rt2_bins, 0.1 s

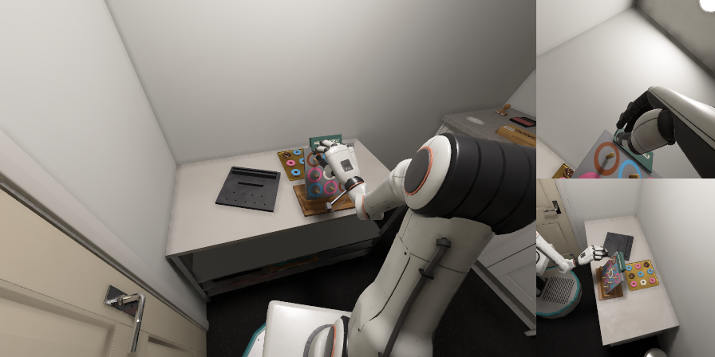R 695 45 295, 82 34 -46, 37 30 88, 5, tips 21 54 177, 34 80 178, 9 80 178, -14 57 94, -30 55 85. Base. Head 8 45. Camera 23 167 799, 71 10 -70, 13 -99 0

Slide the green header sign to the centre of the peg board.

0 136 137 133 132 134 125 255 128 129 128 128 127 128 128 127 128 128 128 128 128 128 128 128 128 128 128 128
